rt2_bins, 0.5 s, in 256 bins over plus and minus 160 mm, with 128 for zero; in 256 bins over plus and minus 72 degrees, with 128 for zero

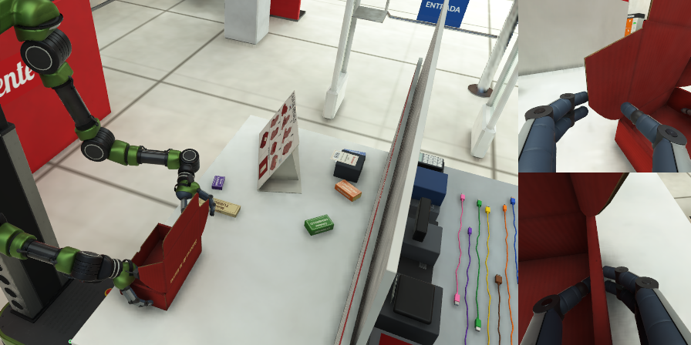R 601 -114 28, 66 -4 -75, -2 -100 4, 3, tips 0 -16 143, 12 4 145, -12 5 146. L 640 197 151, 83 -49 -27, -52 -85 -5, 44, tips 0 31 145, 12 -30 146, -12 -30 146. Base. Camera 1170 -736 1261, -26 72 -65, 92 38 6

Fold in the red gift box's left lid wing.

0 128 128 128 128 128 128 255 128 128 128 128 128 128 128 128 128 85 92 131 121 149 120 166 128 128 128 128 128 128 128 129 128 128 128 128
